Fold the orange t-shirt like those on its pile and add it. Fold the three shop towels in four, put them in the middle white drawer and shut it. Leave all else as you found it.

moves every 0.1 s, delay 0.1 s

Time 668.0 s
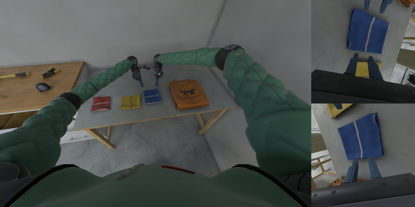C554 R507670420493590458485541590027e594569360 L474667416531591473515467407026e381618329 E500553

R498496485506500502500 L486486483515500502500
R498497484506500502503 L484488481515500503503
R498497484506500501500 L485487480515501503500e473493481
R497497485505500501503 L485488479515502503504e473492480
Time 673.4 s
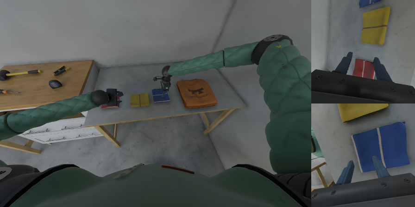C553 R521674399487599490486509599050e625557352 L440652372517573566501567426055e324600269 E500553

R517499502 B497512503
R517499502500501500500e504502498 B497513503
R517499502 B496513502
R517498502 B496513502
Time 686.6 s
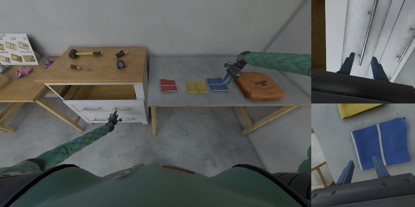C553 R654657416486599491499509600050e678553304 L399746396499538593500593462044e352651253 E500553

L500513531
L500512526500500500497
L500509522
L499507517500500500497
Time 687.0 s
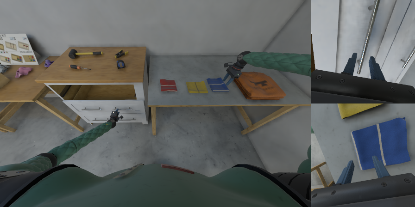C553 R654657416486599491499509600050e678553304 L399751408499537593500593463033e360657261 E500553

L499505514
L500504510
L499500506
hold
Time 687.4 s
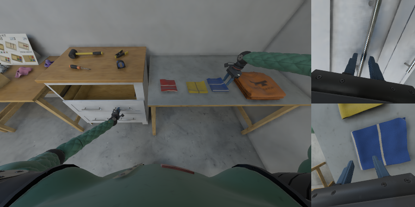C553 R654657416486599491499509600050e678553304 L399754414499537593500593463030e365659266 E500553

L500499499
hold
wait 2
L500499499500500500493
hold
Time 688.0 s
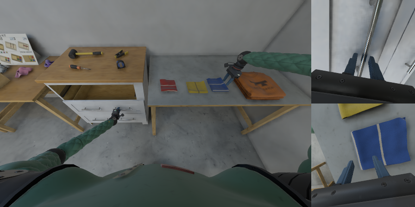C553 R654657416486599491499509600050e678553304 L399754415499538593500593462030e366659267 E500553

hold
L499499500500500500493
hold
L500499499500500499494
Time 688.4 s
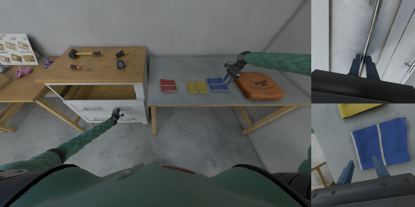C553 R654657416486599491499509600050e678553304 L399754415499538593500593462016e366659267 E500553

hold
L500499499500500500496
hold
L500499499500500500495
L500499499500500500504
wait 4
L500499494
L500499489e498499499
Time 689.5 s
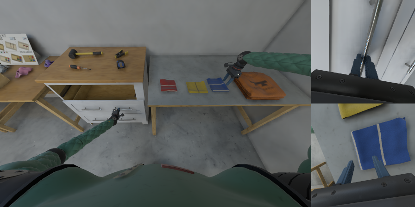C553 R654657416486599491499509600050e678553304 L399754415499538593500593462012e366659267 E500553

L500499484e496498495
L500499482e496499492
L500499481e496500491
L500499480e495499490
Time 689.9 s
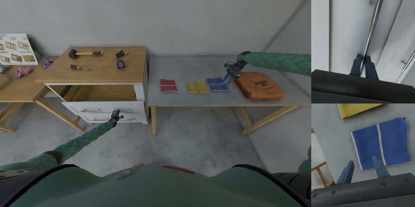C553 R654657416486599491499509600050e679553304 L399754409499538593500593462012e363658263 E500553

L500499476e494498488
L500499471e492498485
L500499468e491497483
L500499468e491497483
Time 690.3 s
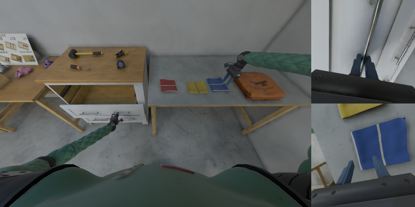C553 R654657416485599491499509600050e679553303 L399754398499538593500593462012e359657256 E500553

L500499468e492497484
L500499469e492496484
L500499469e492496485
L500499468e492495484
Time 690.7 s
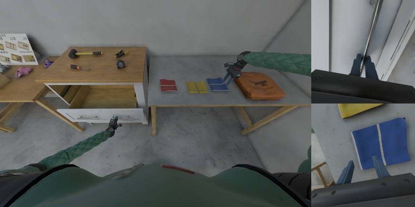C553 R654657416485599491499509600050e679553304 L399754385499538593500593462012e354654248 E500553

L500499468e493495485
L500499469e493495486
L500499469
L500499469
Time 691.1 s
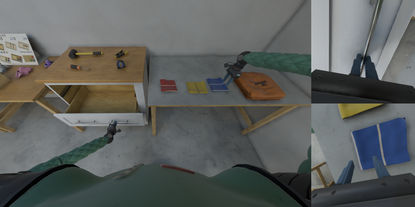C553 R654657416486599491499509600050e679553304 L399754371499538593500593462012e350652240 E500553

L500499469
L500499469
L500499471
L500499475500500500500
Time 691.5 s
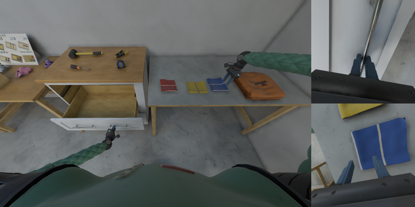C553 R654657416486599491499509600050e679553304 L399754358499538593500593462012e346649232 E500553

L500499480
L500499483
L500499490
hold
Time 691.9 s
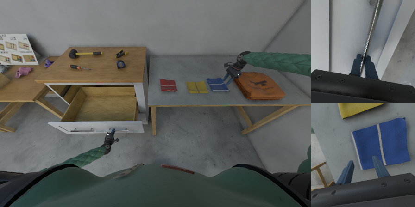C553 R654657416486599491499509600050e678554305 L399754351499538593500593462012e344647228 E500553

hold
L500499493e498498502
L500499486
L500499481
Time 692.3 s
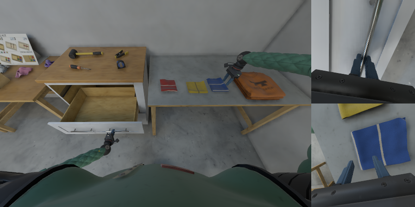C553 R654657416486599491499509600050e678554305 L399754349499538593500593462012e344646227 E500553

L500499481
L500499482
L500499482
L500499483
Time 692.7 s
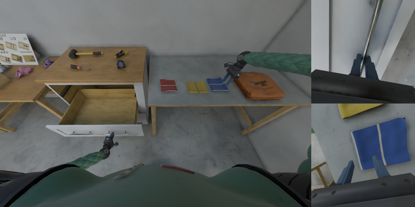C553 R654657416486599491499509600050e679554305 L400754342499537593500593463012e342644224 E500553

L500499483
L500499482
L500499482
L500499482
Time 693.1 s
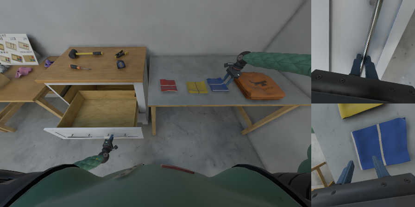C553 R654657416486599491499509600050e678554305 L400754335499537593500593463012e341643221 E500553

L500499482
L500499482
L500499482
L500499482
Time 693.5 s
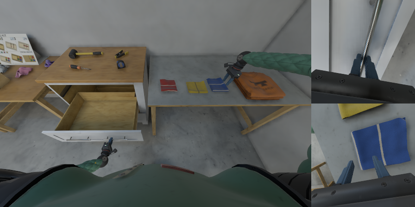C553 R654657416486599491499509600050e678554305 L400754328499537593500593463012e340641218 E500553

L500499483
L500499489
hold
hold
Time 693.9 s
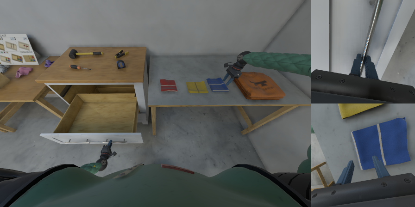C553 R654657417486599491499509600050e678554305 L400754323499537593500593463012e339640216 E500553

R499499498500500499500 L500499498500500500514
R499499496 L500499498500500500519
R499499495500500499500
R499499495500500498500 L499498498
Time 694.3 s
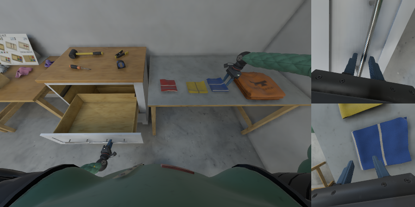C553 R654657416486599491499509600050e679554305 L400754323499538593500593462031e339639215 E500553

R498500496 L500497493
R498501497501500499500 L500496486e496494499
R498502497502500499500 L500493479
R498503497 L499489478500500500504
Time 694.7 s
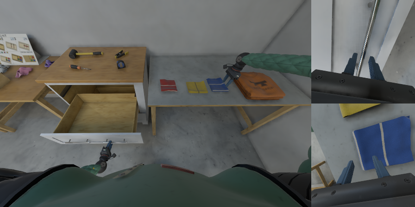C553 R653658415488599492499508600050e679554304 L400753319499538593500593462031e338638215 E500553

R497503497501499499500 L500484484499500500500
R497503497500499498500 L500479492497500500505
R497503497500500498500 L502470497496500499500
R497504497 L504462498496500500500
